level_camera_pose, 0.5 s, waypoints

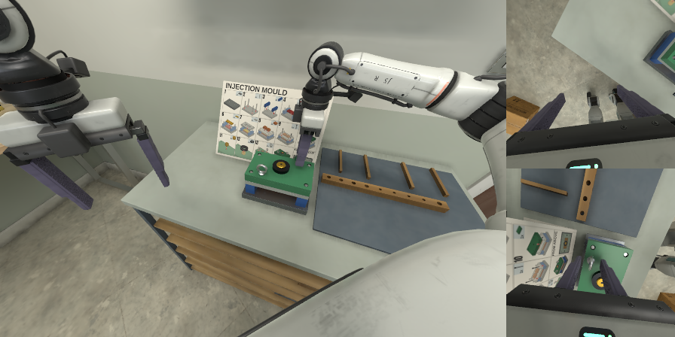R 149 346 405, 0 100 0, -25 0 -97, 46. L -250 265 209, 0 100 0, 92 0 40, 128. Base. Camera 489, 0 70 71, 100 0 0
R537586351500600500475500403046 L437566302500600500592500540128 B500500500

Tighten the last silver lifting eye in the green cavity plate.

R537587351499600500536500407046
